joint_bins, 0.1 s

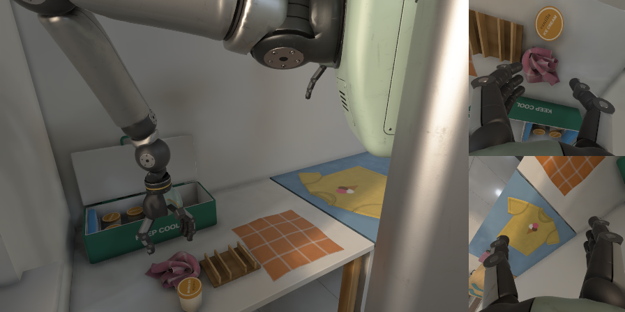R joints 132 -15 -131 72 -49 53 92, 551 103 460, 0 0 -100, 0 100 0, 126, tips 0 -75 145, 23 74 147, 0 74 147, -23 74 147. L joints 61 124 -120 126 -33 -13 40, 92 519 150, 4 -2 -100, -77 64 -4, 78, tips 0 48 145, 23 -47 147, 0 -48 147, -23 -46 147. Torso joints 888. Base. Camera -415 216 573, 92 22 -34, 22 -97 -3

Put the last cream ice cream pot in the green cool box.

128 128 128 128 128 128 128 255 128 128 128 128 128 128 128 128 128 128 128 128 125 129 118 137 137 117 117 158 128 128 128 128 128 128 128 128 128 128 128 128 128 128 128 128
